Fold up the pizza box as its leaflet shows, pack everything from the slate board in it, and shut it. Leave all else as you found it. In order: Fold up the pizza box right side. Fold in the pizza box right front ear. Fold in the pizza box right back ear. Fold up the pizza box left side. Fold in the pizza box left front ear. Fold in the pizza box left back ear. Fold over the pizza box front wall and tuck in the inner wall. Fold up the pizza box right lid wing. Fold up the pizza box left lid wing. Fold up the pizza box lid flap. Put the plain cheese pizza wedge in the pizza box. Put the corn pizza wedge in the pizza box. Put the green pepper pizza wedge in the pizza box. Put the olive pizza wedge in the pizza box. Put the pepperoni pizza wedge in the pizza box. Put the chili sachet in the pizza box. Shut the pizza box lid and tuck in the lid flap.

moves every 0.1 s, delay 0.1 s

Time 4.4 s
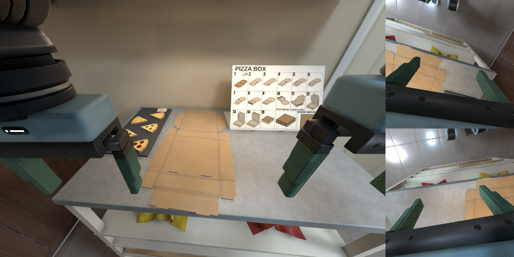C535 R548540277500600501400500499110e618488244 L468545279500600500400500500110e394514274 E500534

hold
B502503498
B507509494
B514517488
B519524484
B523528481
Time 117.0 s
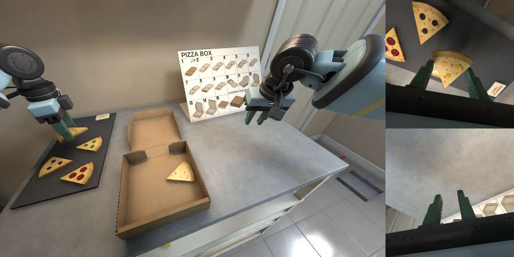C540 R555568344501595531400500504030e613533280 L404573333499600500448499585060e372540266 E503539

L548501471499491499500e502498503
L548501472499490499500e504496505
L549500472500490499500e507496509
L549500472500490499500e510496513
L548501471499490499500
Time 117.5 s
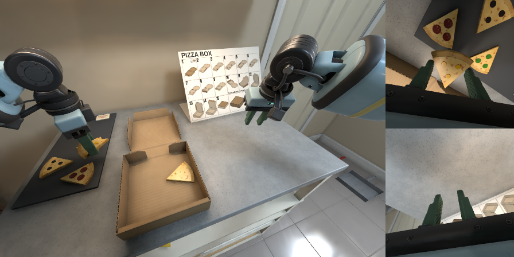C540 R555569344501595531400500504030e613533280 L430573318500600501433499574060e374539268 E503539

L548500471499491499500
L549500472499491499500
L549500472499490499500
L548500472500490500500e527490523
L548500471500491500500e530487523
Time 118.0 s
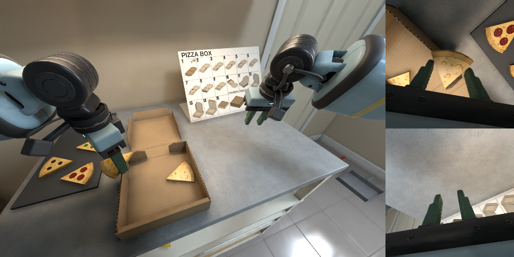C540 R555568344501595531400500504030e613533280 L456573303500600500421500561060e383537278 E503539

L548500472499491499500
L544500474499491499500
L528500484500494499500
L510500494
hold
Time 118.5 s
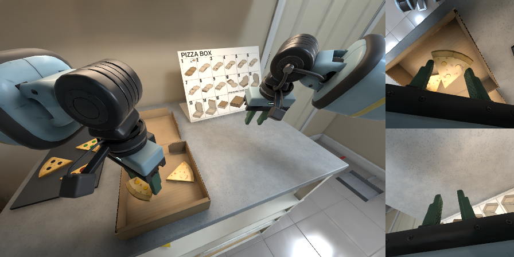C540 R555568344501595531400500504030e613533280 L476573292500600500413500549060e400531289 E503539

hold
L500517500
L499533499500499500500
L497534495
L495525493
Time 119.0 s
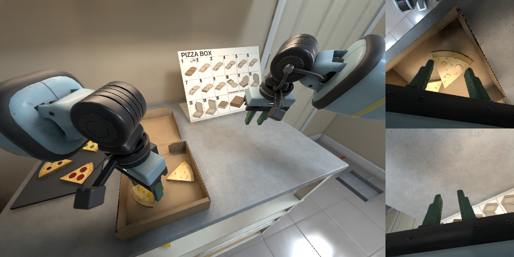C540 R555568344501595531400500504030e613533280 L476582291500600500412500548060e399535290 E503539

L496517494
L499512497500500500514
L500507499500500500510
hold
hold
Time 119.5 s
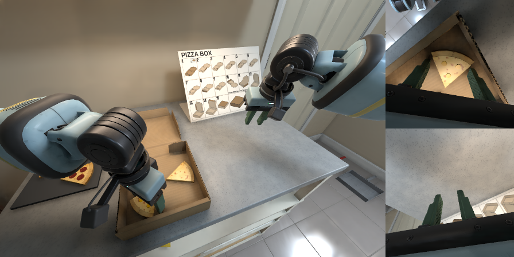C540 R555568344501595531400500504030e613533280 L475589289500600500412500548070e398541289 E503539

hold
hold
L500484501500502500500e500488499
L498468502500504500513e499478498
L493458505500507500500
L486459511500510500500
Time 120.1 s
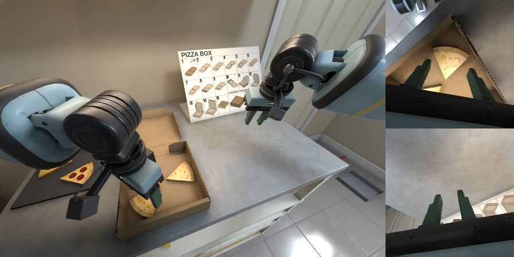C540 R555568344501595531400500504030e613533280 L474581290500600500415500552078e397536289 E503539

L474473521500511500500
L462490529500512501500
L456500533500511501500
L456501533500511500500
L456501533500511500500
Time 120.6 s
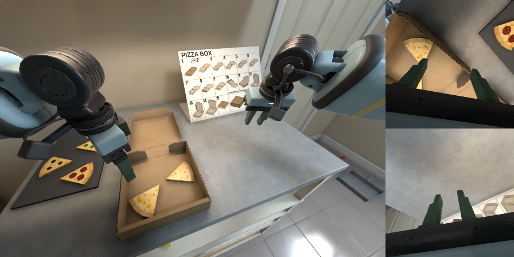C540 R555568344501595531400500504030e613533280 L456571303500600500427501569083e387535281 E503539

L457501533501511501500e482505483
L456501533501511501500e485503485
L456500533501512501500e488502487
L456501533500512501500
L456500534501511501500
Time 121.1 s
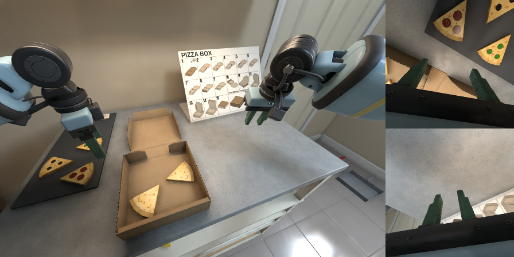C540 R555568344501595531400500504030e613533280 L432571320500600500444501583083e377538272 E503539

L456501534501511501500
L458503532501512501500
L467515525500514500500
L478526517500515500500
L489520509501510501500
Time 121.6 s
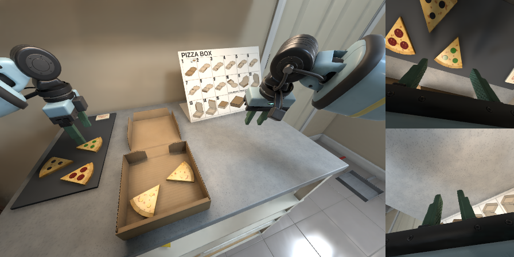C540 R555568344501595531400500504030e613533280 L411576335501600499464501593083e375541270 E503539

L497507504
hold
hold
hold
hold
L502512495
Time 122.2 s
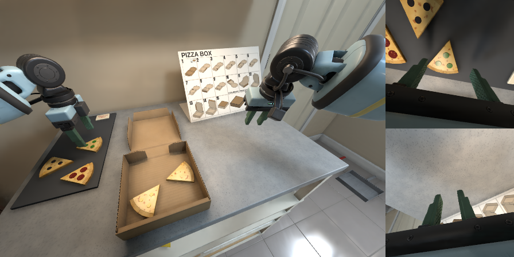C540 R555568344501595531400500504030e613533280 L410579337500600500470500595083e375543270 E503539

L504523490e494505493
L502523492
L501516497
L500509499
L500503500
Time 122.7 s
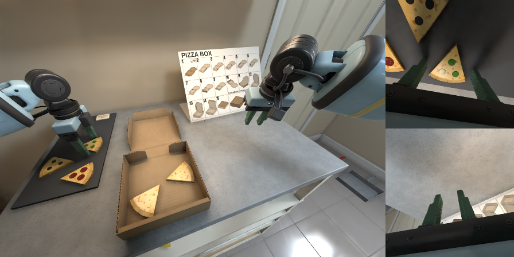C540 R555568344501595531400500504030e613533280 L411588334500600500470500595083e373545268 E503539

hold
L500500500500500500474
hold
hold
hold
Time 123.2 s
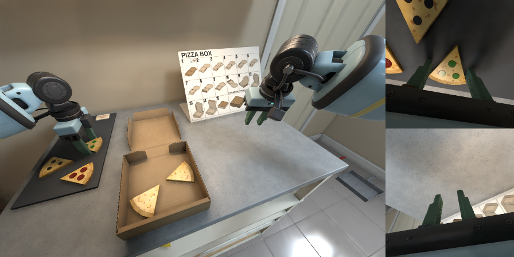C540 R555568344501595531400500504030e613533280 L411589334500600500470500595063e373545267 E503539

hold
hold
L500500500500500500493
L500500500500500500504
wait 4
L500486500500504500500
L501471500500509500500
L508465496500513500500
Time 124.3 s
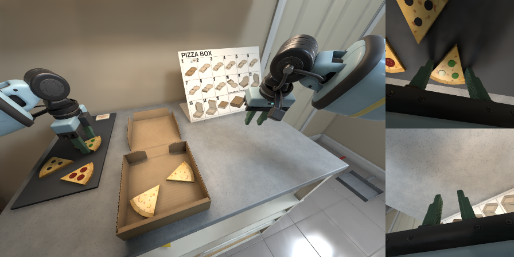C540 R555568344501595531400500504030e613533280 L411585334500600500474500596061e373545268 E503539

L518469491500517500500
L532480484499519500500
L543492478499518500500e506493507
L548499474500517500500
L549500473500517500500
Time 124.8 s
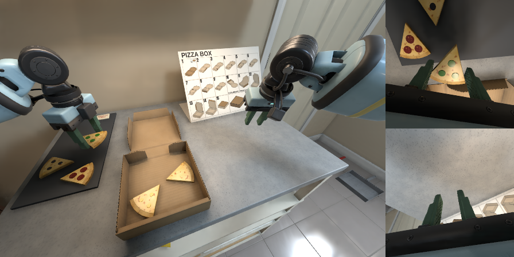C540 R555568344501595531400500504030e613533280 L426574326500600500505500600061e376540271 E503539

L549500473499517499500
L549500474499517499500
L550500474500518499500
L549500474500518500500e524496521
L549500473499517500500e528494522
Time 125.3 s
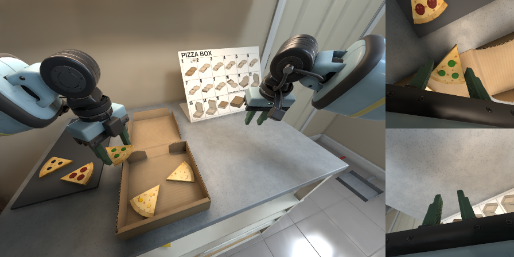C540 R555568344501595531400500504030e613533280 L453573312500600501537500593061e384539279 E503539

L548499474499517500500e531493522
L549499474500517499500
L549500474500517499500
L548500474499517500500
L545500476499516500500
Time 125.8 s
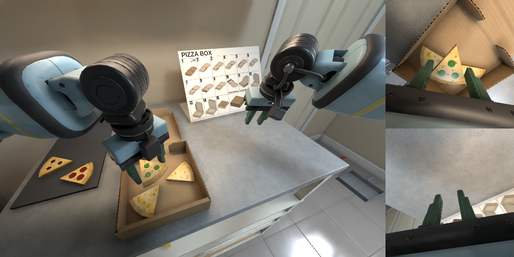C540 R555568344501595531400500504030e613533280 L479573298500600500565500576061e402536291 E503539

L528500485500510499500
L510500494500504499500
hold
hold
L499517501e495505499
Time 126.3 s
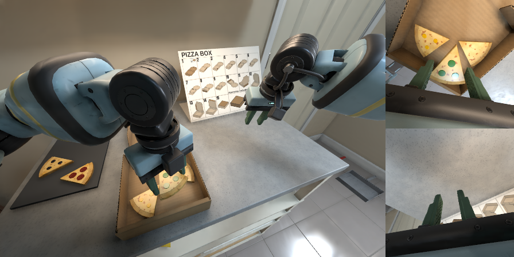C540 R555568344501595531400500504030e613533280 L489573293500600500574500568061e414536296 E503539

L499533499e495515500
L501534496
L504525494
L505516495
L502513497500500500514
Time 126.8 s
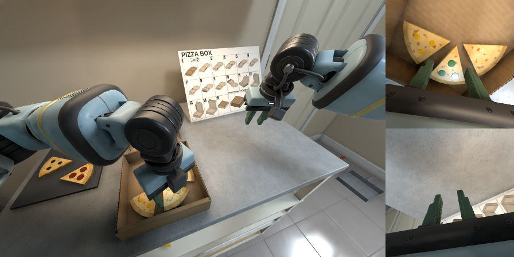C540 R555568344501595531400500504030e613533280 L490587291500600500574500568061e414542297 E503539

L500507499500500500509
hold
hold
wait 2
L500485501500498500500
L498469501500495500513
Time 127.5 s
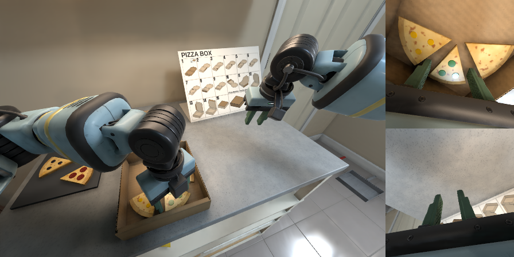C540 R555568344501595531400500504030e613533280 L490589291500600500574500568070e414544297 E503539

L493459502500490500500
Re500501500 L486459504500486500500e488474493
L470473508500485500500
L455489512500486500500
L448499513500486500500
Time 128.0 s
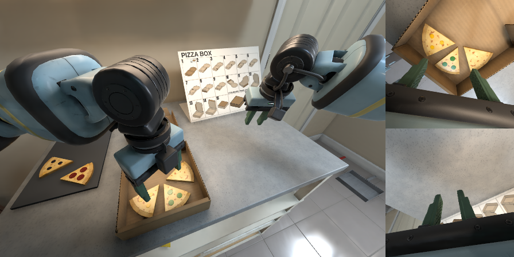C540 R555568344501595531400500504030e613533280 L483572293500600500559500581083e408534294 E503539

L448500513500486501500
L449500513500486501500
L449500514500487500500e461504469
L448501514500487500500e464502467
L448500513500487500500
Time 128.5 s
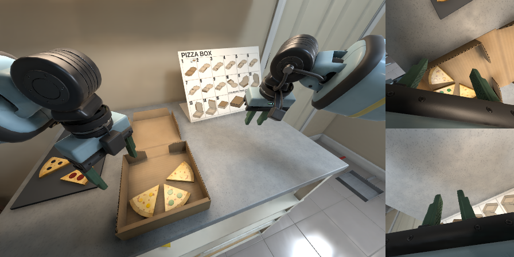C540 R555568344501595531400500504030e613533280 L455571300500600500537500593083e384538279 E503539

L449500513500487501500
L448501514500486501500
L448501514500486501500
L448500513500487500500
L449500514501487500500
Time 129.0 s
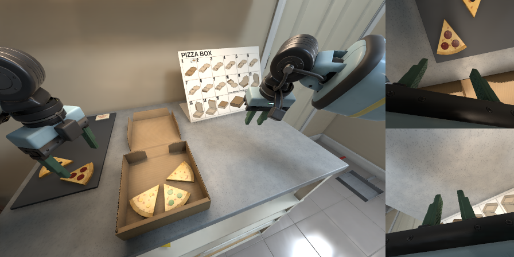C540 R555568344501595531400500504030e613533280 L427571307500600499512500599083e369541261 E503539

L449501514500486501500
L448502513500486501500e489500480
L452505512500486501500e492499483
L468515508501484501500
L485523504500484501500
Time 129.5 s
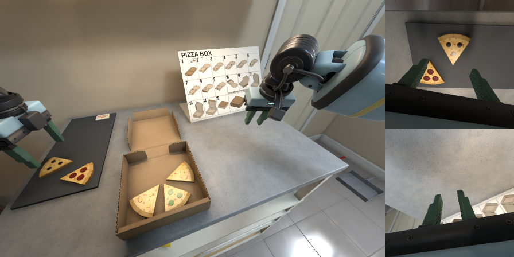C540 R555568344501595531400500504030e613533280 L400573313501600500486501599083e363542250 E503539

L496517502500489500500
L500506501
L500501500
hold
L500502499
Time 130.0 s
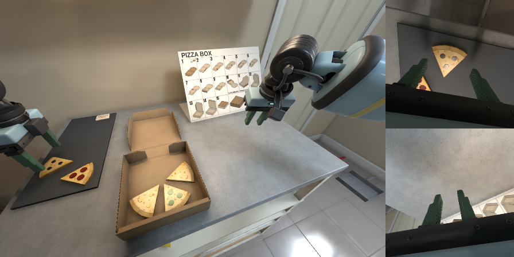C540 R555568344501595531400500504030e613533280 L396579314500600500471500596083e362544248 E503539

L502512498
L503522496500499500500
L502522497
L500516499
L500508500
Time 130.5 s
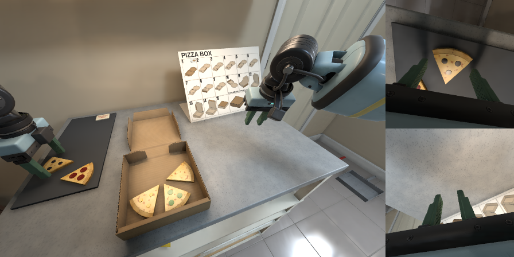C540 R555568344501595531400500504030e613533280 L396586313500600500470500595083e362545246 E503539

hold
hold
L500500500500500500474
hold
hold
hold
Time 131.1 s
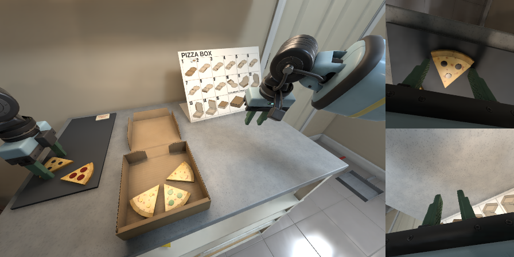C540 R555568344501595531400500504030e613533280 L396588313500600500470500595068e361546246 E503539

hold
hold
L500500500500500500494
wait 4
L500486500500501500500
L502472500500504500500
L513465499500507500500
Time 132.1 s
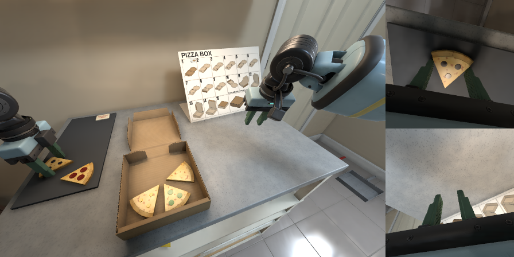C540 R555568344501595531400500504030e613533280 L396586313500600500470500595060e362545246 E503539

L525468497500509500500
L538480495500510500500e508492519
L548493493500509500500e511492523
L552499492500509500500
L553500492500509500500
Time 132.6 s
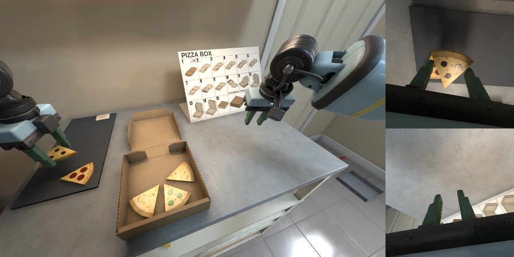C540 R555568344501595531400500504030e613533280 L412574311500600500486500599060e365542254 E503539

L553500492499509499500
L552500492499509499500
L552500493500509500500e525494532
L552500493500508500500
L552500492500508499500
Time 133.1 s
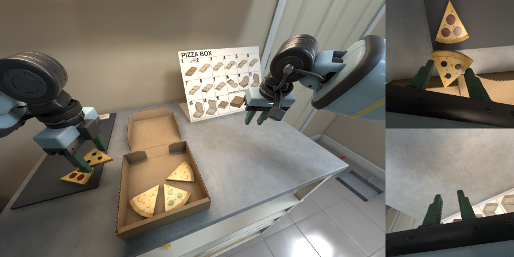C540 R555568344501595531400500504030e613533280 L440574308500600500503500600060e376540271 E503539

L552500492500509499500
Re499500500 L552500493500509500500e538494530
L549500494500508500500e537492526
L531499496500505499500e524495515
Le507499504
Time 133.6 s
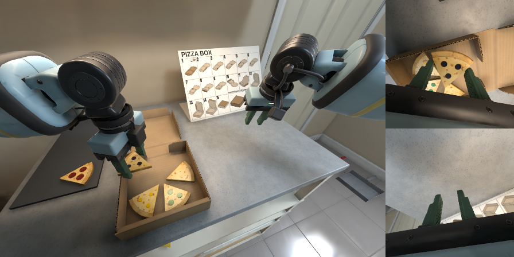C540 R555568344502595531400500504030e613532280 L468573304499600500518500598060e395536287 E503539

hold
hold
hold
hold
L499517500
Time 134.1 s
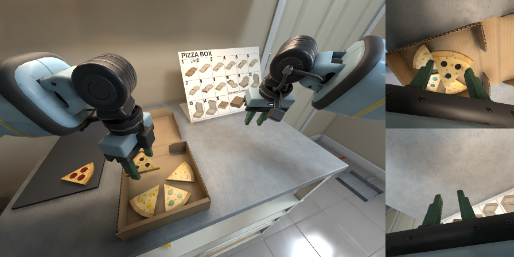C540 R555569344501595531400500504030e613533280 L471574304500600500520500598060e397537289 E503539

L497533500
L493534501
L491525502
L494518501
L497512500500500500514
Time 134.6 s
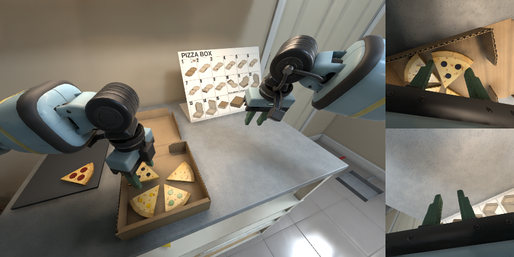C540 R555569344501595531400500504030e613533280 L468586304500600500520500598060e394544287 E503539

L499506500500500500510
hold
hold
hold
hold
L500487501
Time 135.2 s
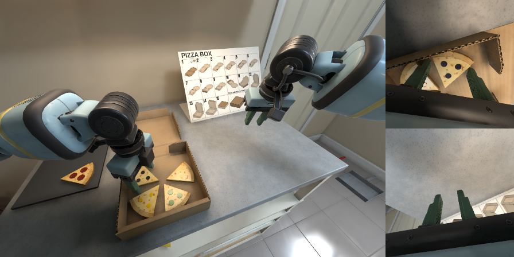C540 R555569344501595531400500504030e613533280 L467590304500600500520500598070e393546287 E503539

L499473501500499500500
L497462501500497500500e500478499
L492460501500494501513
L476470502500491501500
L461485502500489500500
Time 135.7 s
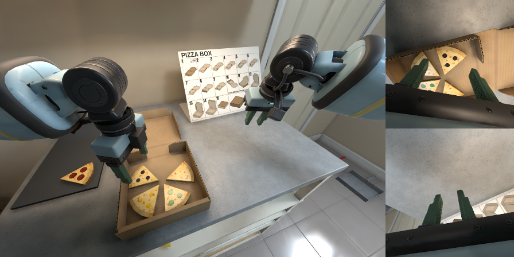C540 R555568344501595531400500504030e613533280 L464573305500600500514500599083e393538286 E503539

L452496502500488500500
L451500502500488500500
L452501502500489500500
L452501503500489500500e471502467
L452500503500489500500
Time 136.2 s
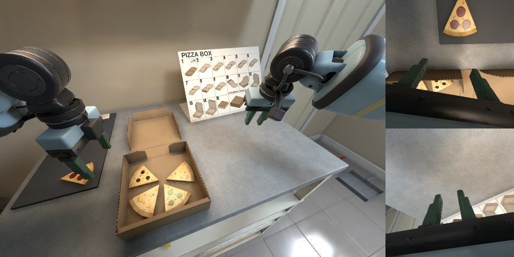C540 R555568344501595531400500504030e613532280 L439571305500600500492500600083e376539271 E503539

L454502502500489501500
L463515502500488501500
L475526501500489500500
L488520500500493500500
hold
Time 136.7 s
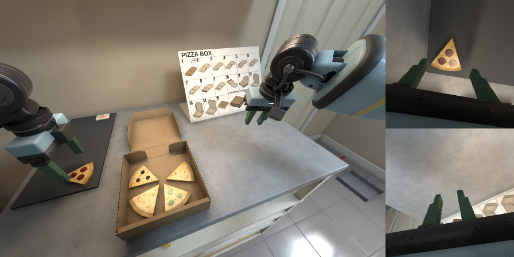C540 R555568344501595531400500504030e613532280 L420578306501600500472500596083e366542255 E503539

hold
hold
hold
hold
L500512498500499500500
L501523495
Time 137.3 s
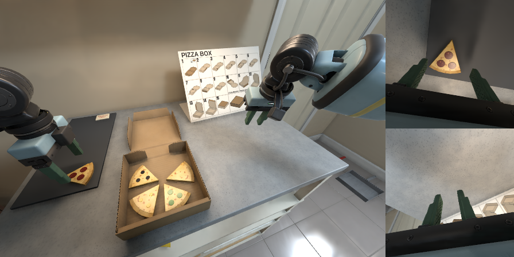C540 R555568344501595531400500504030e613532280 L420579306500600500471500596083e365543255 E503539

L500524495
L500516498
L501508499
L500503500
hold
